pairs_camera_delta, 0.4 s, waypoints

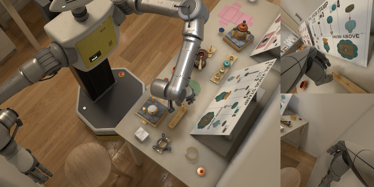R -401 283 1080, 8 44 90, 71 60 -36, 104, tips 9 -10 133, 25 112 135, 7 113 135, -11 113 131. L 210 44 1297, 8 44 90, -92 37 -10, 27, tips 15 -29 134, 26 -73 135, 7 -72 136, -11 -43 71. Base. Camera 1301, -8 -44 -89

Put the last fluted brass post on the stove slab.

R: rotation rx=-0.1 ry=+0.0 rz=+0.0 | L: position x=+2 y=+13 z=+28 grip=-1 thumb thumb_x=+0 thumb_y=-1 thumb_z=+0 middle middle_x=+1 middle_y=+1 middle_z=+0 ring ring_x=+0 ring_y=+0 ring_z=+0 | base forward=+0 left=+0 turn_left=+0.0
